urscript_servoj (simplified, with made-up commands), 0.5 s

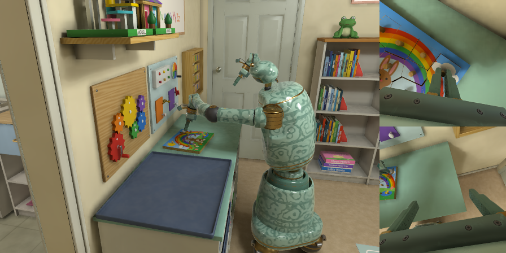R joints 100 96 -23 131 156 -131 87, 391 -397 298, 56 0 -83, 1 -100 0, 110. L joints 107 -4 -85 57 103 -109 111, 675 -28 43, 28 9 -96, 27 -96 -1, 9. Torso joints 130. Base. Camera 214 1615 686, 24 -91 -34, -97 -25 -1
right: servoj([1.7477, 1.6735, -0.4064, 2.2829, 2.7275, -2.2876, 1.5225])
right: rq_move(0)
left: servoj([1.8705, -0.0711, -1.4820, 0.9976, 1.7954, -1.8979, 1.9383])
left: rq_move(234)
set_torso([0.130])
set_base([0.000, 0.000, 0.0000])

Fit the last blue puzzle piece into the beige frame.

left: servoj([1.8541, -0.0709, -1.4888, 0.9998, 1.7756, -1.8809, 1.9359])
left: rq_move(254)
set_base([0.000, 0.000, 0.0003])
